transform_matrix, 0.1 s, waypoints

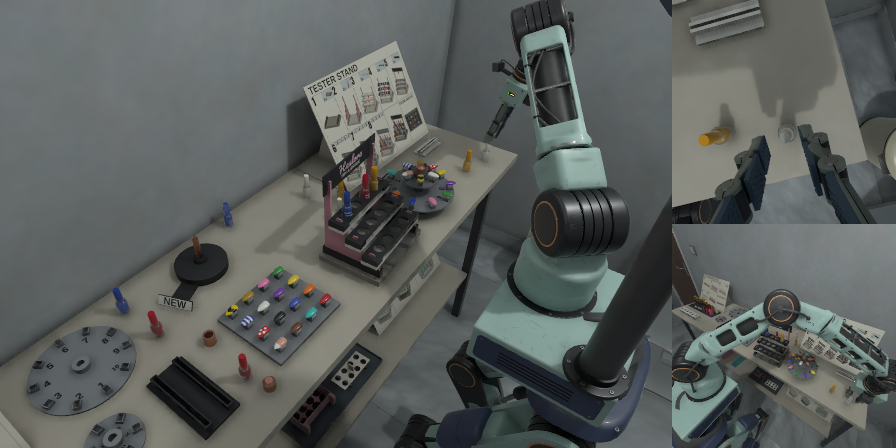R 362 -551 96, 24 0 -97, -1 -100 -1, 33. Base. Camera -21 687 796, 46 -60 -65, -79 -61 0
matrix: 0.971 -0.005 0.240 0.362 -0.007 -1.000 0.005 -0.551 0.240 -0.006 -0.971 0.096; gripper: 0.033
base: 0.000 0.000 0.000

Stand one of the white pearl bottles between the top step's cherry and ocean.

matrix: 0.971 -0.004 0.239 0.366 -0.005 -1.000 0.004 -0.552 0.239 -0.005 -0.971 0.079
